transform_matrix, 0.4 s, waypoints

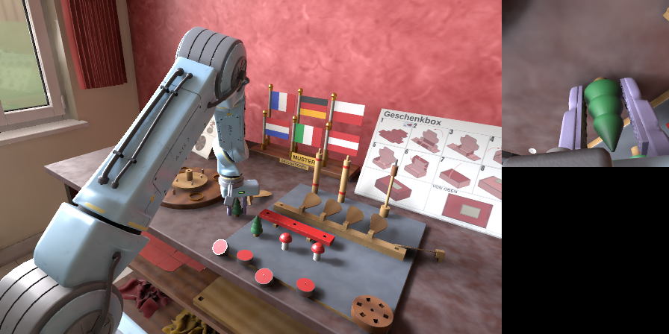R 565 157 19, 1 -1 -100, 77 -64 1, 30. Base. Camera -16 -336 500, 74 54 -41, 60 -80 3
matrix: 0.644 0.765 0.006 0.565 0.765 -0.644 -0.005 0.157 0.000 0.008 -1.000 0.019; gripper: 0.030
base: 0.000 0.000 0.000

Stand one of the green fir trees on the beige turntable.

matrix: 0.644 0.765 0.006 0.565 0.765 -0.643 -0.005 0.157 0.000 0.008 -1.000 0.029; gripper: 0.000
